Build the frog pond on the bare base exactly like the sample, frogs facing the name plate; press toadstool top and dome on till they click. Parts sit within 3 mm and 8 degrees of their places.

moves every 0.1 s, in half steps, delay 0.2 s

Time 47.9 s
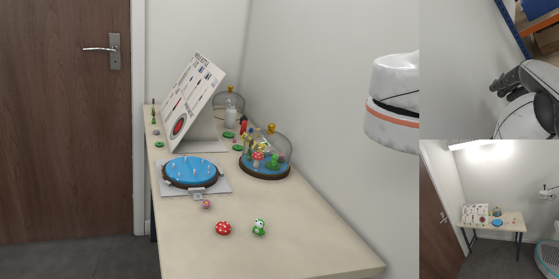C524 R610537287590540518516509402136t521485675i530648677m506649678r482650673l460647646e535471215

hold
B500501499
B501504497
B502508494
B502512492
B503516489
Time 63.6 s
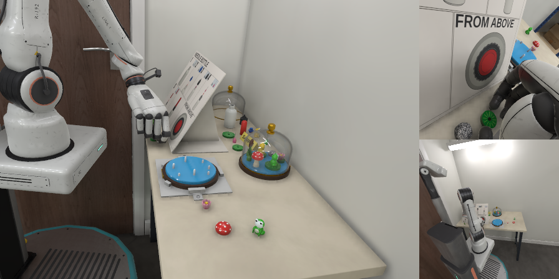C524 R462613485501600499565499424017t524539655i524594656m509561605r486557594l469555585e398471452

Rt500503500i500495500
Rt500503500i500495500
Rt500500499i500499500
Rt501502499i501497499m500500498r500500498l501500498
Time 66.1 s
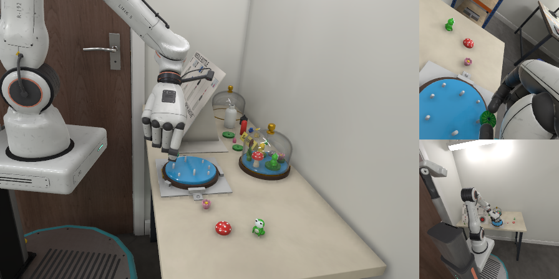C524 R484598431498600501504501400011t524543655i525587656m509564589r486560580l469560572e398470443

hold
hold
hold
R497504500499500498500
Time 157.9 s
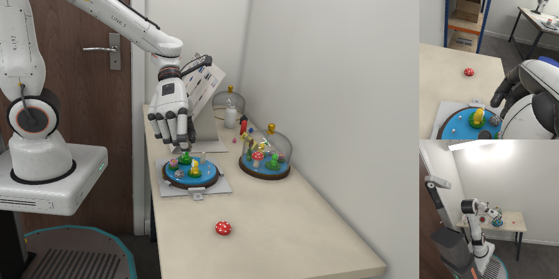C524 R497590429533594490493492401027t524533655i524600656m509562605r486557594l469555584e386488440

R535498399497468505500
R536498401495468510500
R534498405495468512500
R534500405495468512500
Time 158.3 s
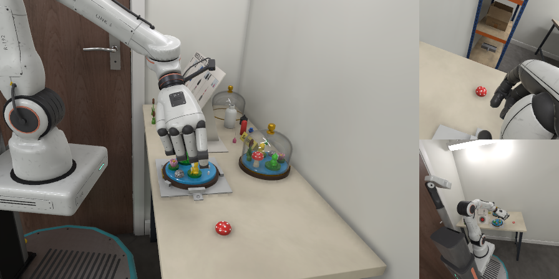C524 R504590409529596499519494402027t524533655i524600656m509562605r486557594l469555584e381488441

R533502409495470512500
R529516417492472512500
R524532432490476513500
R516552454490476513500
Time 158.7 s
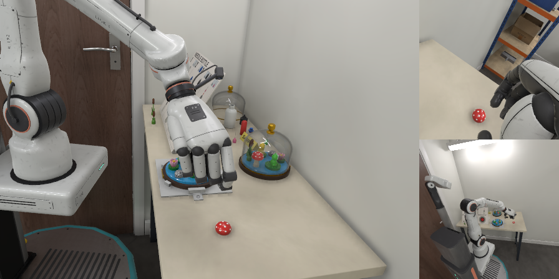C524 R511590391519598504541496409027t524533655i524600656m509562605r486557594l469555584e391488441

R512566471490476513500
R507562486491480511500
R502544496494486508500
R497522500
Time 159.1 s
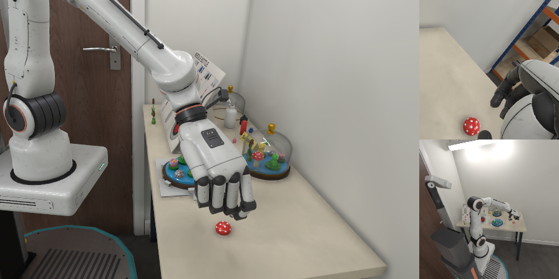C524 R515600378506600501560498420027t524533655i524600656m509562605r486557594l469555584e403489436

R497508500
R500500500499500498500
hold
R498500501
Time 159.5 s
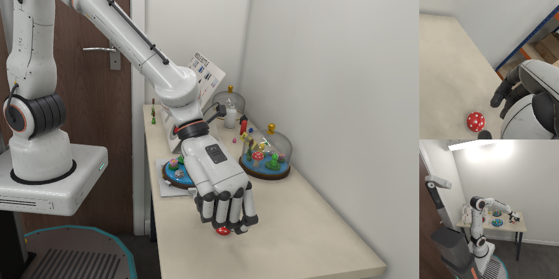C524 R515607377502600499566498424027t524533655i524600656m509562605r486557594l469555584e407490434

hold
R504502505
R509506511
R509518511
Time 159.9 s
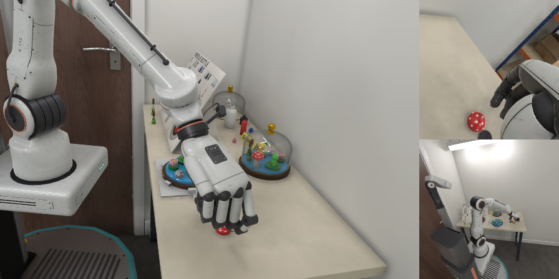C524 R515607377502600498566497425027t524533655i524600656m509562605r486557594l469555584e407490434

R504530505
R500530503
R498520501t500505500i500499500
R498510501t500508500i500495500
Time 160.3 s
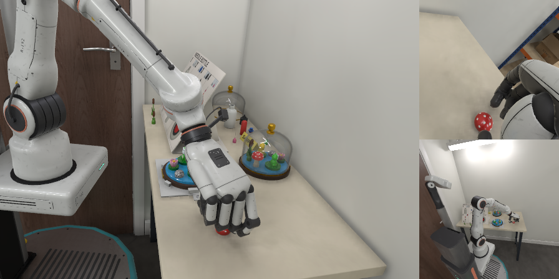C524 R517611379502600498566497425027t524533655i524600656m509562605r486557594l469555584e410490434

R499506498
Rt501504500i501495500
Ri501495500
Ri501495500
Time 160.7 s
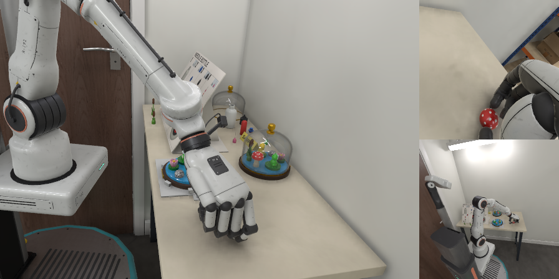C524 R517614379502600498566497425019t524539654i524597656m509562605r486557594l469555584e411491433

Ri500499500
Rt500499499i500499499r500500499
Rt500501499i500498499m500500496r500500496l501501498
R498500501m500499495l501501496
Rt500503500i500496500r500500496
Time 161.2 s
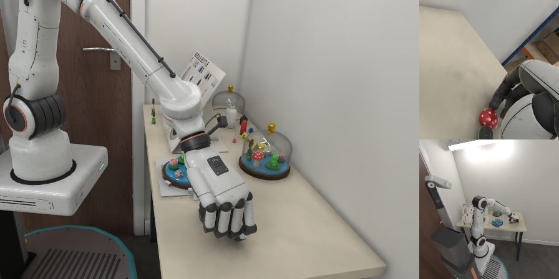C524 R517614379502600498566497425016t524540654i525593656m509562605r486557594l469555584e411491433

Rm500500496r499500496l500500496
R500484503m500501497l500501497
R498466507t501504499i501496499m500501497r499501497
R500444521497492500500m500501498r500502498
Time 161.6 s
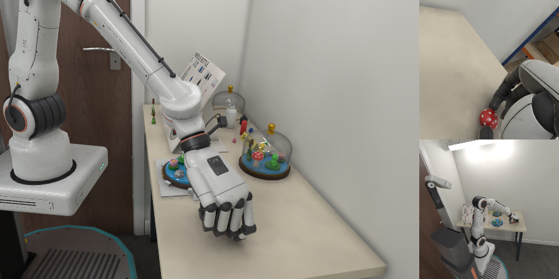C524 R517614379502600498566497425015t524540654i524592656m509561600r486557589l470556580e411491433

R501428541497480500500
R500426558497470503500
R502432570497464503500
R504438578498462501500
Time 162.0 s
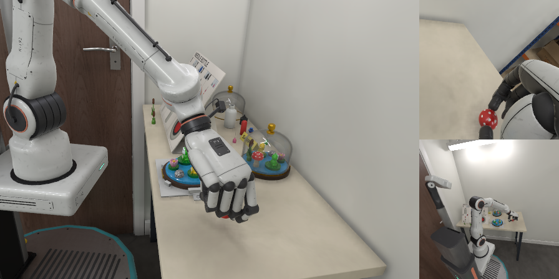C524 R517605382502600497569496428015t524540654i525591657m509562597r486558586l469557578e404489436

R502446580498462501500
R504452578500462503500
R505454577501460502500
R507458576503460500500
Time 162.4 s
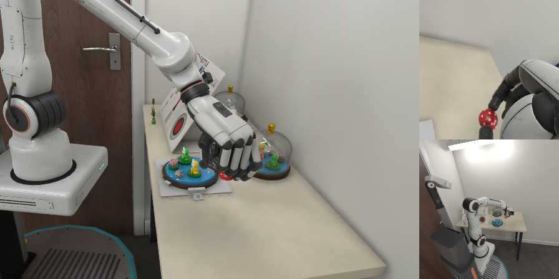C524 R518590399503600494587495451015t524540654i525591657m509563597r486559586l469557578e392488441

R509460572503462500500
R511464572503462500500
R513468571504460499500
R506474569506460500500
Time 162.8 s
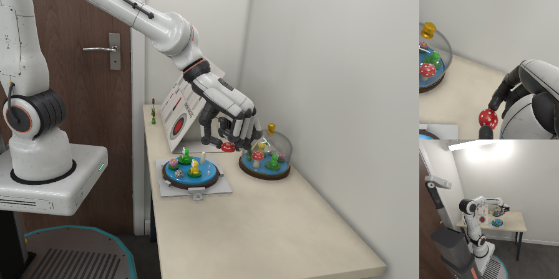C524 R519581416504600494597495478015t524540654i525591657m509563597r486559586l469557578e386488442

R493482566506462500500
R476494558506462500500
R458506546504462502500
R450520534504462502500
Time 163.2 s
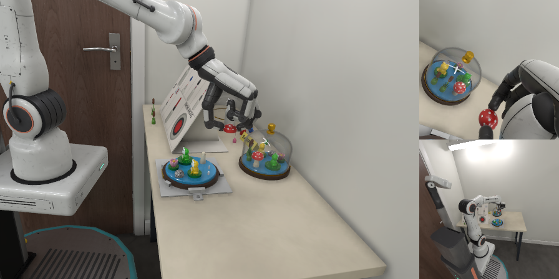C524 R521576429504600495600496504015t524540654i525591657m509563597r486559586l469557578e385488442

R451532526506462500500
R460544518505462503500
R471552512504462505500
R481558506504464505500
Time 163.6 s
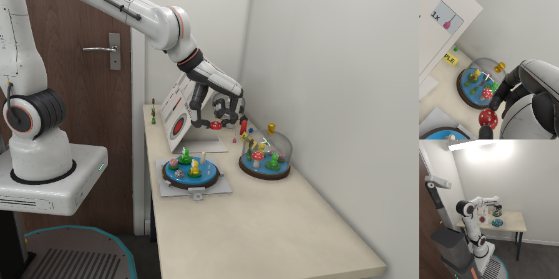C524 R511579439505600499593496535015t524540654i525591657m509563597r486559586l469557578e380489443

R487558503505466503500
R494550502504474505500
R497540500503484503500
R499522498501492502500
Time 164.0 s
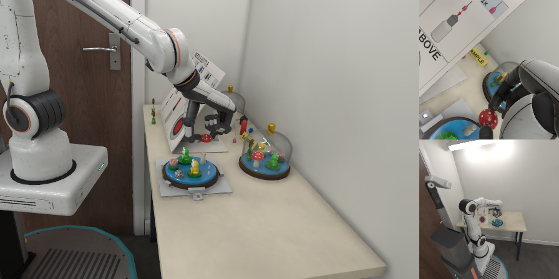C524 R506591442503600502580496559015t524540654i525591657m509563597r486559586l469557578e388488442

R497508500
hold
hold
hold
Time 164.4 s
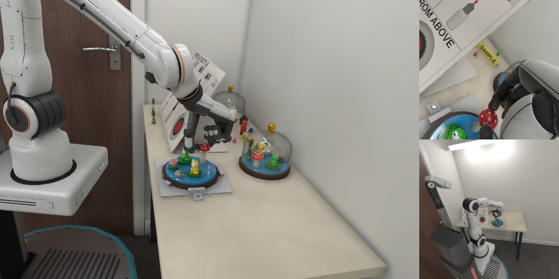C524 R505596442502600503575497566015t524540654i525591657m509563597r486559586l469557578e394488440

R500502500
R502508499
R500510497
R499510498
R498508501
R498508501
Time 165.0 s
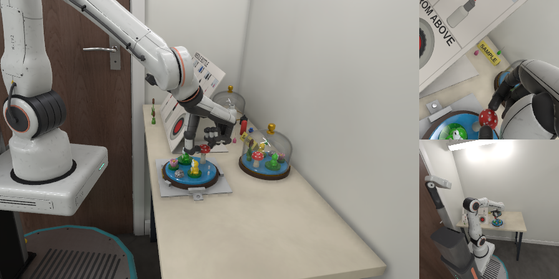C524 R506598442501600503575497566015t524540654i525591657m509563597r486559586l469557578e395488440

R499508498
R499508498
R500508500
R500508500
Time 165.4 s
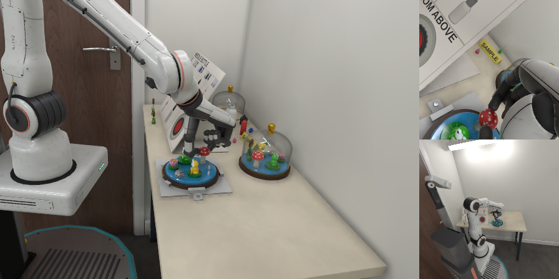C524 R505600442502600503575497566015t524540654i525591657m509563597r486559586l469557578e395488440

R497512500
R497514500
R497516500
R497514500500500500500t500504500i500495498m500500499r500500499l501500499
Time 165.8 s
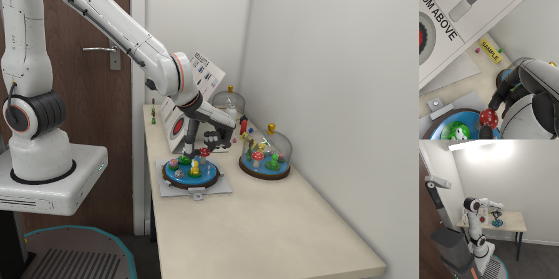C524 R506601442502600503575497566015t524540654i525591656m509563597r486559586l469557578e396488440

Rm500500497r500501498l500500498
hold
Rt500506500i501494499m500501496r499501497l500501497
Rt501505500i501495499
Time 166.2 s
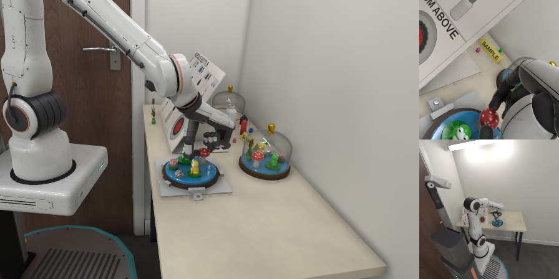C524 R506601442502600503575496565015t524540653i525591655m509563596r486559585l470558577e396488440

R500504500t500502500i500498500m500500501r500499500l501500500
R499498498t500499500i500501500r501500502l500499502
R497498500t500498500
Rt500498500i500502500r500500501
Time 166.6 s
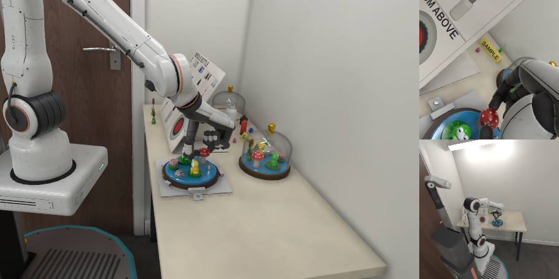C524 R506601442502600503576496565016t524540653i525591655m509564592r485560582l469558574e396488440

Rt500497501i500502500
Rt499496500i499504500
Rt499498500
Rt500499500m500499504r500500503l501500502
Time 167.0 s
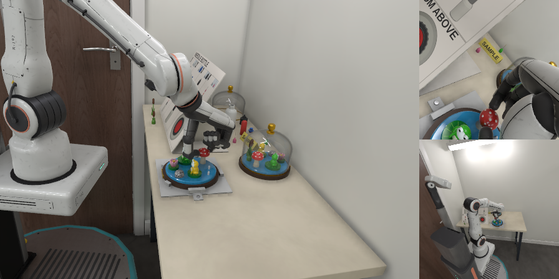C524 R505601442502600503575497566019t524538654i525593655m509563594r486559584l469557577e396488440

R500496500i500502501m500499507r500500504l500500504
R498482501m500500508r500501505
R494468500500496500500t500505501i500499501m499500508r500498507l501498506
R483460501500490497500t500506501i500496501
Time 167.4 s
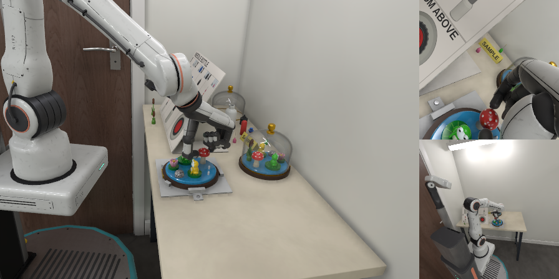C524 R505601442502600503575497566022t524535654i524596655m509562596r486559586l469557578e396488440

R473462505502482496500
R458468509505474496500i501495500
R446472514505470496500i501495500
R443478522505466496500t500501500
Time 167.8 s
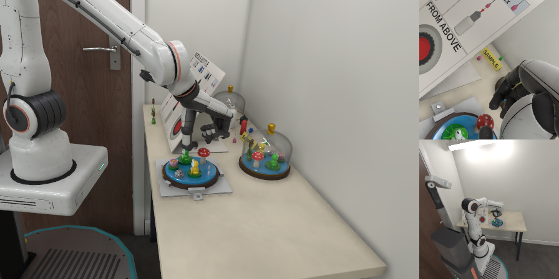C524 R503594442503600503572495569017t524540655i524595657m508562605r486557593l470555584e391488441

R442482531506464498500t501502500
R447488540504464499500t501499499i500498499m500500499
R455492549504464499500t500502498i500496498m500500497r500500498l500501498
R460496558506464500500t500499500i500499500m501500500r499500500l501500500
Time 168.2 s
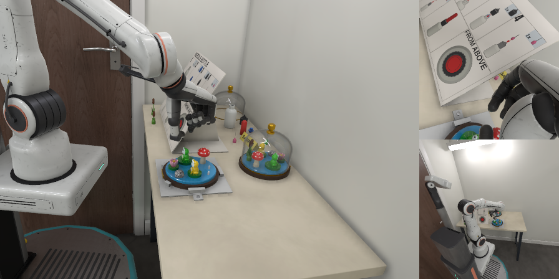C524 R492588447507599507553490584013t524542655i525590657m508562606r486557594l470555584e384488444

R465500567506464500500t500502500i500498500m501500500r500500499l500500499
R467504575504464499500t500501501i500501501m500500502r500500501l500500501
R468506583505464496500l500500501
R468508585503466495500
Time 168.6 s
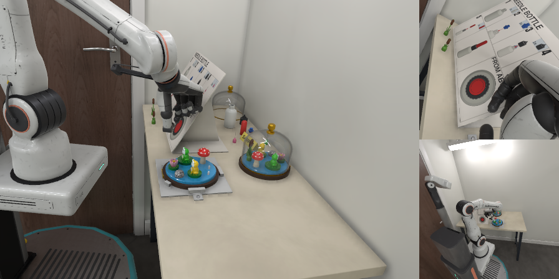C524 R483587458507599512529487595011t524542654i525588656m509561604r486557593l470555584e381488444

R467510591503464495500
R466510592503466492500
R464512596505466490500
R463514595504466489500
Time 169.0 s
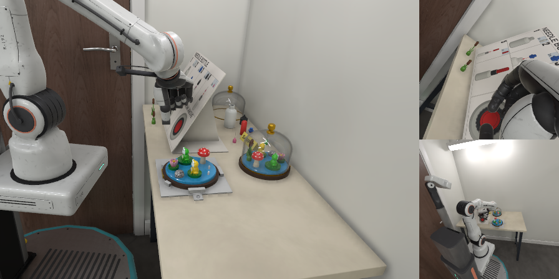C524 R475589479508599515498486599010t524543655i525589657m509561605r486557594l470555585e381488442

R461516593504468489500
R461516596505468488500
R463518595505468488500
R465518588507472489500
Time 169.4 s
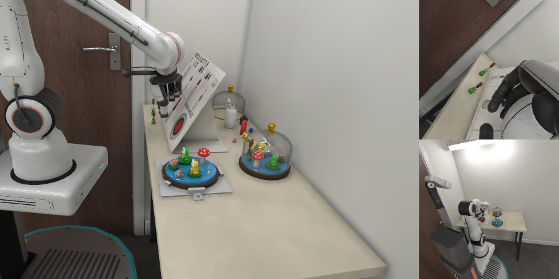C524 R467592500512598517473487595010t524543655i525589657m509561605r486557594l470555585e382488440

R467518581508474488500
R474514562508480491500
R484510540506488495500
R493506519505494496500
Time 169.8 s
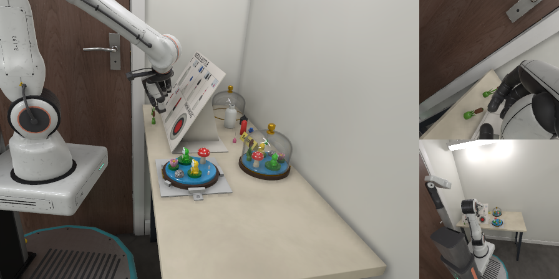C524 R460596519516596521451489587010t524543655i525589657m509561605r486557594l470555585e387488440

hold
hold
hold
hold
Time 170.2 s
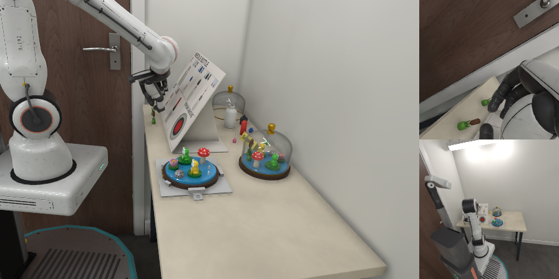C524 R458597525518595524446489583010t524543655i525589657m509561605r486557594l470555585e389488441

hold
R502500499
hold
hold
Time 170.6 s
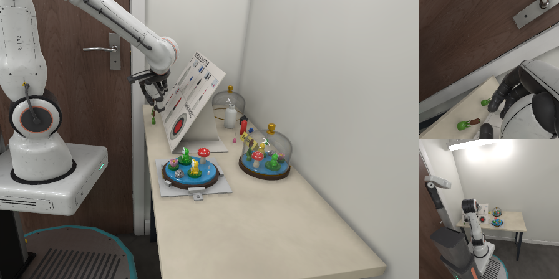C524 R458597525518595525446489583010t524543655i525589657m509561605r486557594l470555585e389488441

hold
R497508497
R496518495
R496528495501500502500
R497532497
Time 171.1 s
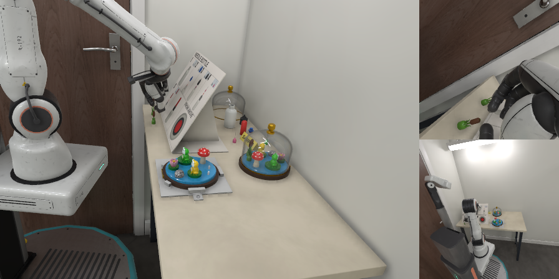C524 R458598525518595525446489583010t524543655i525589657m509561605r486557594l470555585e390488441

R499526498
R500516497t500503500i500497500
R500508497t500505500i500495500
R499504498i500495500
